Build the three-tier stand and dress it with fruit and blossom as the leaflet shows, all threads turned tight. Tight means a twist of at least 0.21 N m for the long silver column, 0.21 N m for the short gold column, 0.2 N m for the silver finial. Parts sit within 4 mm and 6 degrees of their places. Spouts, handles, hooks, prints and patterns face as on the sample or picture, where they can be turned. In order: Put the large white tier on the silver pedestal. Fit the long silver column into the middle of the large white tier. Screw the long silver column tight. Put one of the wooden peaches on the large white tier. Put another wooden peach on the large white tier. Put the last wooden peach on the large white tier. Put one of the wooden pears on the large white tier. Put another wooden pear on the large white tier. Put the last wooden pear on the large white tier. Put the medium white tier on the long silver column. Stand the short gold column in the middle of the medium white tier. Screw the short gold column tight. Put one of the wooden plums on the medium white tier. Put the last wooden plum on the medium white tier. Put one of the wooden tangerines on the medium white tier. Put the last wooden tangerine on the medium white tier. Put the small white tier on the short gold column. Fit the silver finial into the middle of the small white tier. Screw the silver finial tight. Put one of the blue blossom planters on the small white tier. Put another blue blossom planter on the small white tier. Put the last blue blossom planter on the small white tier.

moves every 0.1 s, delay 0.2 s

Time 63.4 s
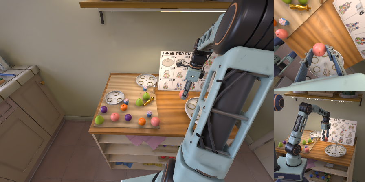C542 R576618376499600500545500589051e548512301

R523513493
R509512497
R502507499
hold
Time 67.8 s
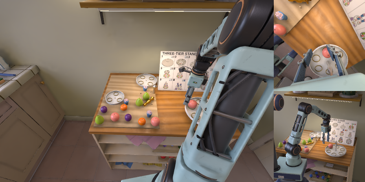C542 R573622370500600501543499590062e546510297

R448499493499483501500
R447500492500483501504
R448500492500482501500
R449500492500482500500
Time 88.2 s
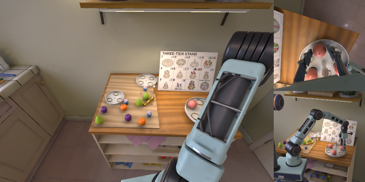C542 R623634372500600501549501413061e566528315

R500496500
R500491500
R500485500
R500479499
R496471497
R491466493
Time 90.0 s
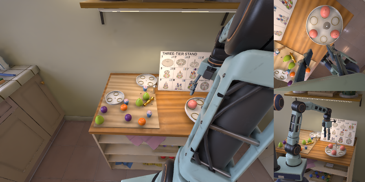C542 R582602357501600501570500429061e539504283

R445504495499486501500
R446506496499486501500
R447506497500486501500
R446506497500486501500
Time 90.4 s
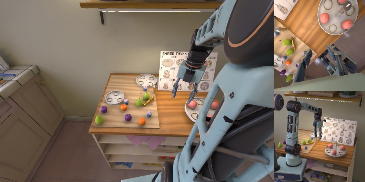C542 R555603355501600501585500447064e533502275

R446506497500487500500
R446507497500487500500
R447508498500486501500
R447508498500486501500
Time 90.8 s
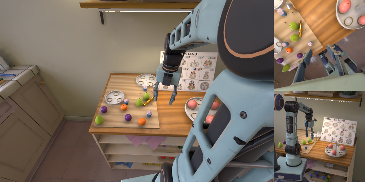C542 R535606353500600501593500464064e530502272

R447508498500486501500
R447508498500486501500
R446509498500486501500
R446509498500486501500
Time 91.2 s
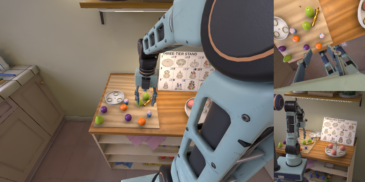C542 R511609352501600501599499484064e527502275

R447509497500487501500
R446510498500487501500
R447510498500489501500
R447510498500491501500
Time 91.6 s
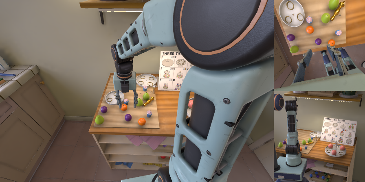C542 R485613351501600501600499507064e523504283

R448511498500493500500
R449512498500495500500e481514526
R455514498500497501500
R464516499
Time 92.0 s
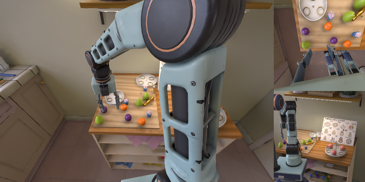C542 R465617350501600500598499520064e515508294

R477515499
R490512500
R498506500
R500502500
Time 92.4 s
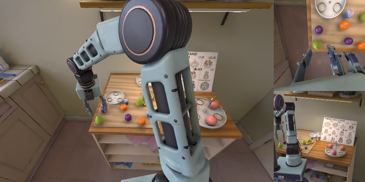C542 R446624349501600500597499524064e508513302

hold
hold
R499504500
R499509499
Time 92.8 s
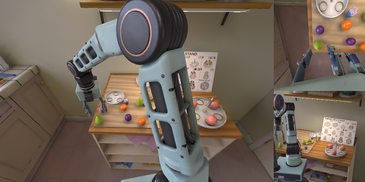C542 R446626349500600500597500524064e507514303

R498516498
R498520498
R498523499
R499523500
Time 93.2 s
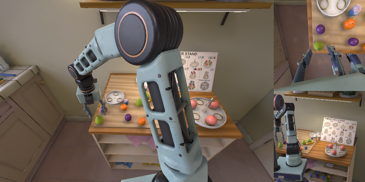C542 R445631349500600500597500524064e506515304

R500522500
R500519500
R500512500
R500505500
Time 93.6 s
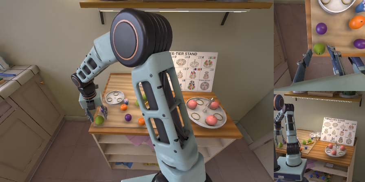C542 R445640349500600500597500524064e503518308

hold
hold
R500500500500500500477
hold
hold
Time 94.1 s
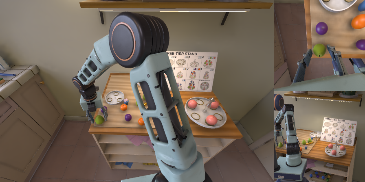C542 R444643349500600500597500524065e502519309

hold
hold
hold
hold
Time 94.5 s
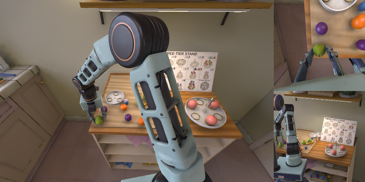C542 R444643349500600500597500524049e502519309

R500500500500500500490
hold
hold
hold
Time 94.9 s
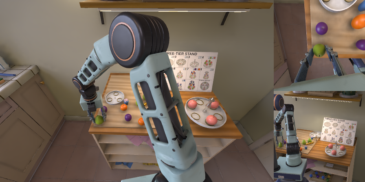C542 R444643349500600500597500524049e502519309

hold
R500496500
R500491500
R500485500
R502481500
R507481500
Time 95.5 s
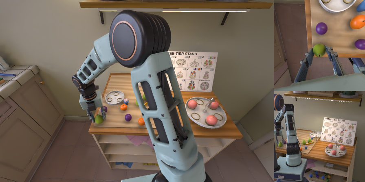C542 R445640349500600500597500524049e502518308

R515484500
R529487501500501500500
R542489502500503500500
R549491501499507500500
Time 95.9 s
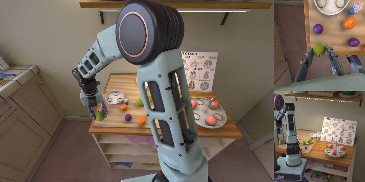C542 R449633349500600500597500524049e506515304

R552493501499510500500
R551493501500513499500
R552493501500516499500
R552494501499518499500
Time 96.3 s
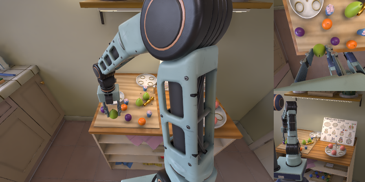C542 R470629349499600500599501513049e516509296

R550494501499518499500
R551494501500518499500
R551494501500517499500
R550495502500518499500
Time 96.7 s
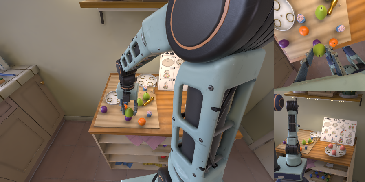C542 R493626350499600500599501486049e523505287

R550495502500518499500
R551495501500518499500
R551495501500518500500
R550496501499518499500
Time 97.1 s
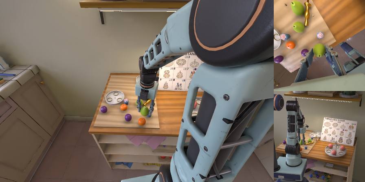C542 R514624351499600500592501460049e528503281

R550496501499517499500
R551496502500517499500
R551496502500518499500
R551497501500518499500
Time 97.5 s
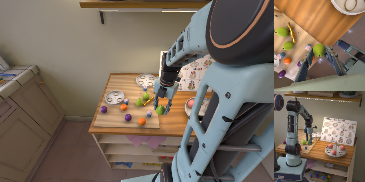C542 R536622351499600500578500438049e531503279

R550498502500518499500
R551498501500517499500
R552497501500515499500
R553497501500511499500
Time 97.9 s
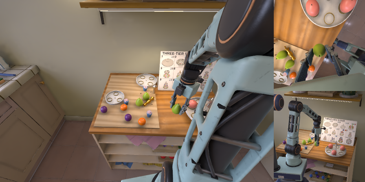C542 R558621352499600500559500419049e535503281

R551499502500508499500
R545503501500505500500
R536507501e517506513
R521510501
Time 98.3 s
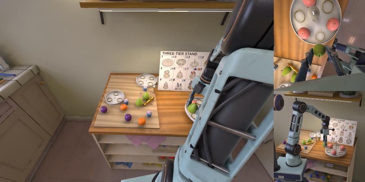C542 R581620352499600500545500411049e540505287

R509510500
R502506500500500499500
hold
hold
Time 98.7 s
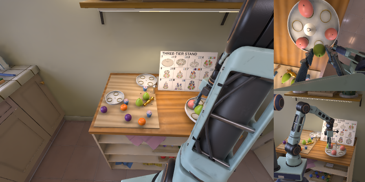C542 R589624352499600500545500411049e546508292

hold
R500503501
R500507502
R500514503
R499518502
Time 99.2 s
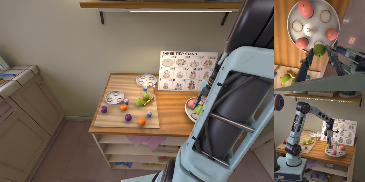C542 R589625353500600500544500410049e546508293

R499518502501500499500
R500516501
R500510500
R500505500
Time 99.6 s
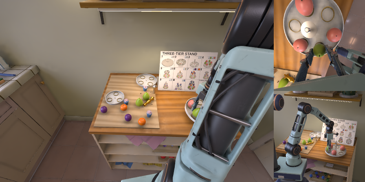C542 R589633353500600500544500410049e547510296

hold
R500501500
hold
hold
R500501500500500500511
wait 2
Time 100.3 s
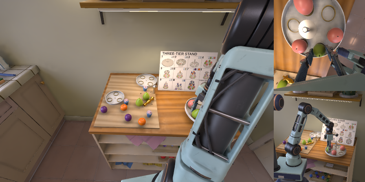C542 R589634354500600500544500410049e548510298

hold
hold
hold
R500496500
R500491500
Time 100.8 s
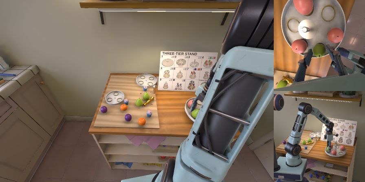C542 R589635353500600500544500410060e548510298

R500485500
R499481500
R494480499
R486483497
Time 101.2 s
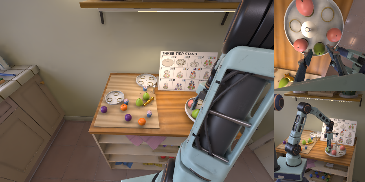C542 R589630353500600500544500410060e547509296

R472487498
R460491501500501500500
R453494507500503500500
R451495513500505501500
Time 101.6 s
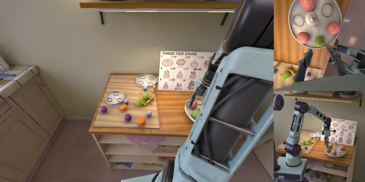C542 R580623353500600501544500410060e542506290

R451495518499506501500
R451496520499506501504
R452497521500506500500
R452497522501505500500
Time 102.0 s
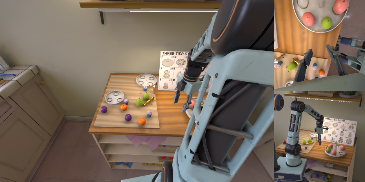C542 R559621359500600500537500407060e536505287

R452498522500505501500
R451498522500506501500
R451499523500506501500
R451500523501506501500
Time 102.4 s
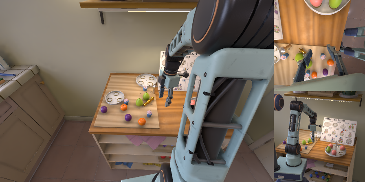C542 R541620367500600500531500405064e532506292

R453501522501505500500
R454502522501504500500
R460506519
R469511515500501501500
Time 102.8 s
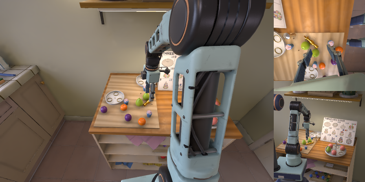C542 R517620378501600500521500402064e526509299

R482512509
R493511504
R498507500
hold
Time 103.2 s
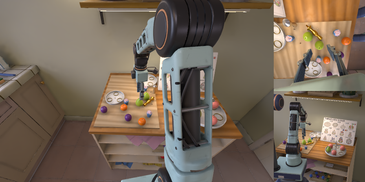C542 R506624383500600500520500402064e521513307

R500500500
hold
hold
R500504500
R500509501
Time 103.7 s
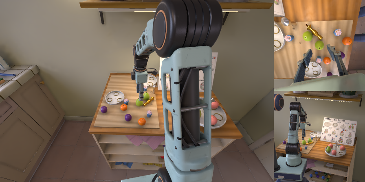C542 R505625384500600500520500402064e521514308

R499516501
R499521501
R499524500e501507511
R500524500
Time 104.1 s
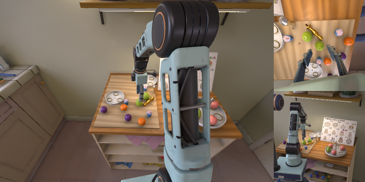C542 R505629384500600500520500402064e521515310

R500522500
R500518500
R500512500
R500505500
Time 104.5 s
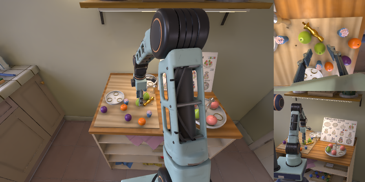C542 R505638384500600500520500402064e520518314

R500502500
hold
R500500500
R500499500500500500478
